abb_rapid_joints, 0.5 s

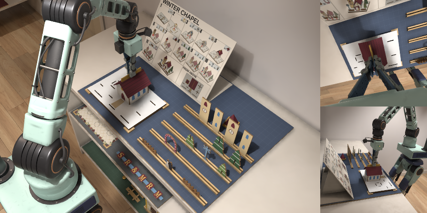R joints -28 36 0 92 -1 52 29, 503 253 975, 0 -1 -100, 0 -100 1, 3. Torso joints 399. Base. Camera -45 -543 1914, 42 48 -77, 75 -66 0
MoveAbsJ [-28.2,36.3,0.1,92.0,-0.5,51.8,28.5], vmax, fine, tool0;
g_MoveTo 2.7;
Set_torso [399.4];
Set_base [0.0,0.0,0.0];

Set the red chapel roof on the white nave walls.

MoveAbsJ [-28.2,36.6,0.1,92.0,-0.5,51.5,28.5], vmax, fine, tool0;
g_MoveTo 0.0;
Set_base [-0.1,0.1,0.0];
